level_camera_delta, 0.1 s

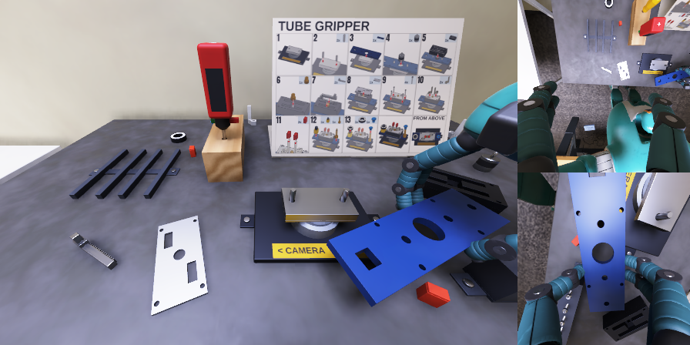R 210 165 123, -9 100 1, -36 -4 93, 51, tips 0 -34 145, 12 34 147, -12 35 146. L -240 -224 173, 0 100 0, 100 0 0, 126, tips 0 75 145, 12 -74 147, -12 -74 147. Base. Head 0 38. Camera 234, 0 61 79, 100 0 0

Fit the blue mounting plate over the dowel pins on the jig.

R500494501500500500485t500533488i500473493m500473493 L500500500 B500500500
